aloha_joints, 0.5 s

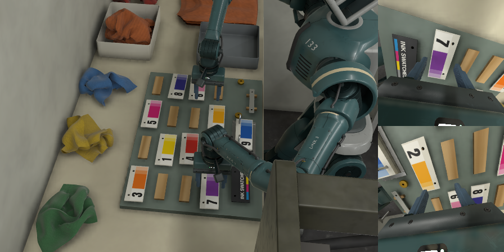R joints 96 28 -116 107 -92 66 -7, 404 -96 91, -1 -1 -100, 100 -8 -1, 65. L joints 71 63 -92 115 74 -77 -37, 387 272 66, 0 0 -100, 100 -2 0, 66. Torso joints 428. Base. Camera 439 1241 1334, 1 -69 -72, -100 -4 2
[1.235, 1.094, -1.605, 2.000, 1.286, -1.337, -0.653, 0.60, 1.669, 0.490, -2.029, 1.873, -1.605, 1.159, -0.122, 0.59, 0.428, 0.000, 0.000, 0.000]

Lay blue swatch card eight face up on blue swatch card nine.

[1.225, 1.089, -1.611, 1.990, 1.276, -1.324, -0.654, 0.60, 1.600, 0.613, -2.026, 1.586, -1.550, 1.133, -0.511, 0.59, 0.433, 0.000, 0.000, 0.000]
